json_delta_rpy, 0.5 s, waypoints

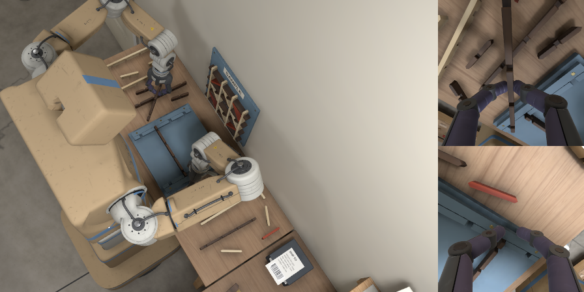R 286 -157 920, -9 1 -100, -84 -53 7, 15, tips 0 -16 146, 0 15 146. L 352 206 942, -12 0 -99, 65 -76 -7, 2, tips 0 9 145, 0 -10 146. Base. Camera -25 -498 2444, 28 25 -93, 83 -55 10

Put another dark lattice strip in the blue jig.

{"right": {"position": {"x": 7.0, "y": -143.8, "z": -5.4}, "rotation": {"roll": 4.3, "pitch": 1.0, "yaw": 32.9}, "thumb": {"thumb_x": 0.0, "thumb_y": -0.1, "thumb_z": 0.0}, "index": {"index_x": 0.0, "index_y": -0.3, "index_z": -0.1}}, "left": {"position": {"x": -7.9, "y": -162.5, "z": -3.8}, "rotation": {"roll": -1.9, "pitch": -0.1, "yaw": 34.8}, "grip": 0.00, "thumb": {"thumb_x": 0.0, "thumb_y": -19.3, "thumb_z": -10.5}, "index": {"index_x": 0.0, "index_y": 29.0, "index_z": -16.3}}, "base": {"forward": 0.1, "left": -0.1, "turn_left": 0.0}}
